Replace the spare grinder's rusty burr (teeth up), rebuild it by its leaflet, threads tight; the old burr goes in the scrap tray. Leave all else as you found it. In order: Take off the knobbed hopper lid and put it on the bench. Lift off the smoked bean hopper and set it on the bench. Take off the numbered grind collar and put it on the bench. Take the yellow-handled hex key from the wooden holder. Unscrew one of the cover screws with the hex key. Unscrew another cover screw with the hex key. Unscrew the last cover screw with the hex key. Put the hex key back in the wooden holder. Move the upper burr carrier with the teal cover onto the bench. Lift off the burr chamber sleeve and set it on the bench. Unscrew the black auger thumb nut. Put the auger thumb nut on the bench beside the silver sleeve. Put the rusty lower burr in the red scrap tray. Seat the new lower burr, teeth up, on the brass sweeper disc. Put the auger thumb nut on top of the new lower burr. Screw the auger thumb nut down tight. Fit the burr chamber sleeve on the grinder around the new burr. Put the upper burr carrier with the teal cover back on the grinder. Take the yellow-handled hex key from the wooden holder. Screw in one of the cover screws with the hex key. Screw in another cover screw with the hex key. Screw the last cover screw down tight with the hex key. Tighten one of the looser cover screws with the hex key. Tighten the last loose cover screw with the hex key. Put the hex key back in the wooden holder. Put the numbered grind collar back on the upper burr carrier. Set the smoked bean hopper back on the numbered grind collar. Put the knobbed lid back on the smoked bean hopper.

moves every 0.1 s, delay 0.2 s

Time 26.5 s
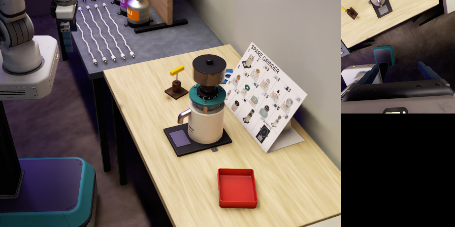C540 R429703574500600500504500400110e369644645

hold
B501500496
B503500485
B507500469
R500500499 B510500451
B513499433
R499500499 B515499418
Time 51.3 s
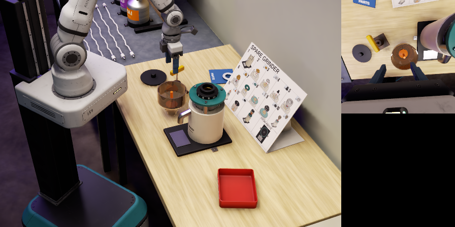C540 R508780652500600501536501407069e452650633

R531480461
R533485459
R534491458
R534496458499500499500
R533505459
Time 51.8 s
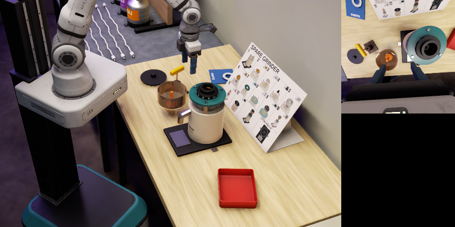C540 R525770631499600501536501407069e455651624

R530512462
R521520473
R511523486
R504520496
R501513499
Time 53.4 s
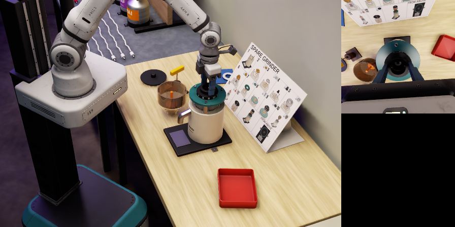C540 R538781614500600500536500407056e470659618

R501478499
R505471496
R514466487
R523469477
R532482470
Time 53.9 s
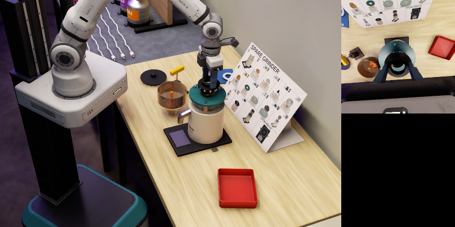C540 R540770613500600500536500407056e466657618

R536497466
R536513467
R533524469
R529533472
R526539476
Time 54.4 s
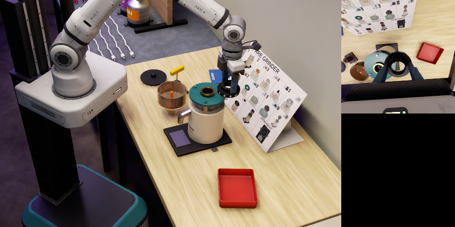C540 R557767597500600500536501407056e474663611

R521544480
R517546484
R514548487
R511550489
R508551492
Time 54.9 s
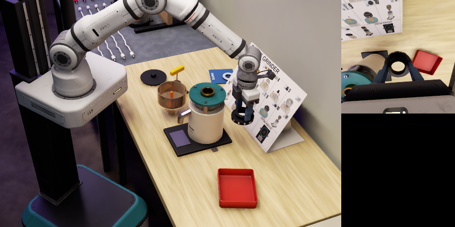C540 R569789586500600500536500407056e491680603

R507551494
R505552496
R503551497
R501546498
R500538499
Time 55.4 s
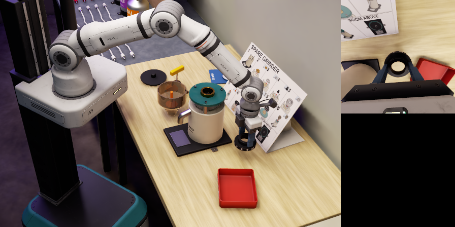C540 R573817582500600500536500407056e501699599

R500526500
R500516500
R500509500
R500506500
hold
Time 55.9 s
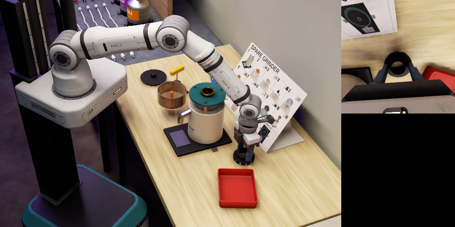C540 R573833581500600500536500407056e506712598

hold
R500500500
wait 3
R500500500500500500513
hold
hold
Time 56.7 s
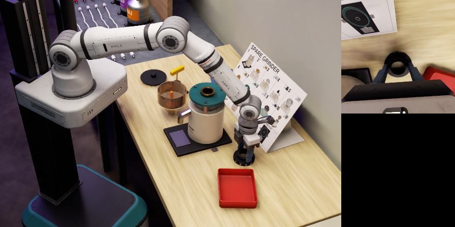C540 R574834581500600500536500407056e507713597

hold
hold
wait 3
R499491500
R499480500500500500465
R499465501500499500500
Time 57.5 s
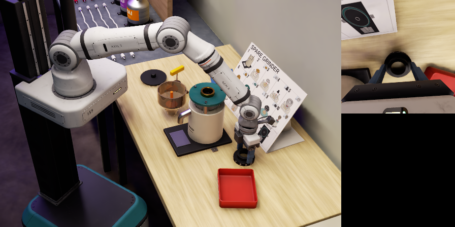C540 R574834581500600500536500407069e506712597

R499454502500498500500
R498447504500497500500
R497445505500497501500
R495445508500497501500
R494447511500497500500
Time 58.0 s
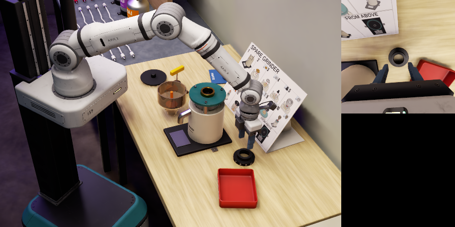C540 R573815582501600500538500408050e501699599

R492448514500497500500
R489449517500497501500
R487451521500497501500
R485454526500497500500
R481459532500497500500
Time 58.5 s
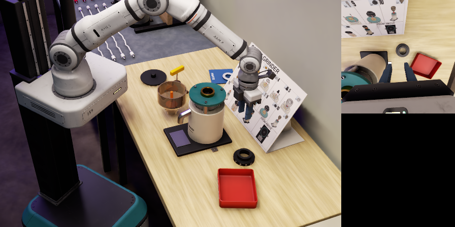C540 R568783590500600500544500410034e488677606

R478465535500497500500
R476472539500496501500
R475477542501496501500
R473484545501497500500
R472491546500497500500
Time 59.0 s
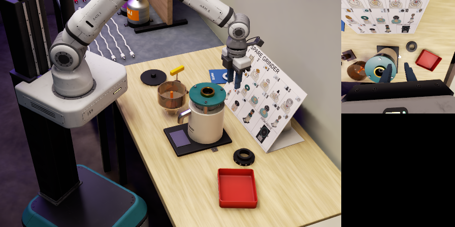C540 R558766606500600499549499413034e476664614

R471497547500497501500
R472502547500497501500
R472507546501497500500
R472511546501497500500
R472514545501497500500
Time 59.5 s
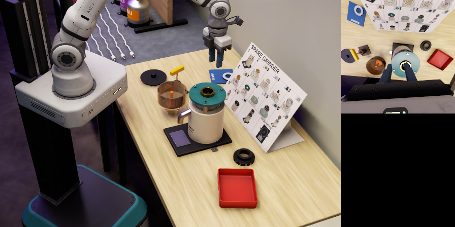C540 R542762633500600499554499416034e462655626

R473517545500497500500
R473520544500497500500
R474523543501497501500
R475525541501497501500
R475527540500497500500
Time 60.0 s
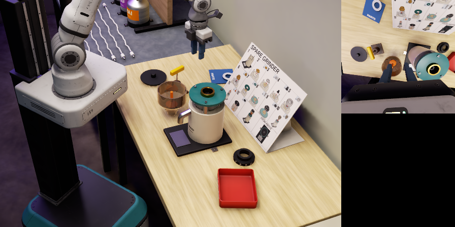C540 R528770654500600499559499419034e458653634

R476530539500496500500
R477533537501496500500
R481535533501497500500
R483534527501498500500
R488528518501498500500
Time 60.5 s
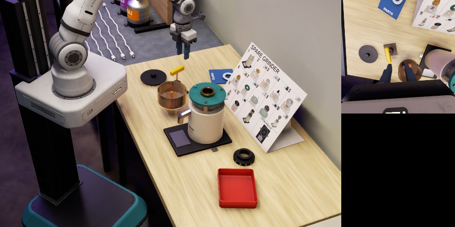C540 R514787677500600500564500423034e462659649

R494521509
R498511502
R500503500500500500500
hold
hold
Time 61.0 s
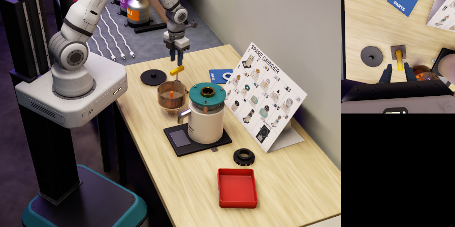C540 R510799684500600500566500425034e466664655

hold
R501508499500499501500
R501517498500498501500
R502528498
R501533499500499500500
